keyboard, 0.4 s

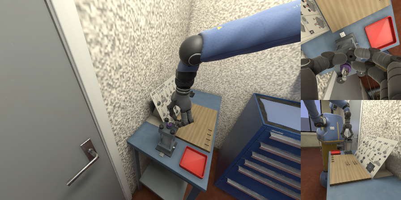R 140 412 413, 1 100 0, 49 0 -87, 11, tips 0 -19 160, 15 16 160, -15 13 161. Base. Camera 619, 0 56 83, 100 0 0

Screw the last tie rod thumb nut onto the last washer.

> f4 s1 x11
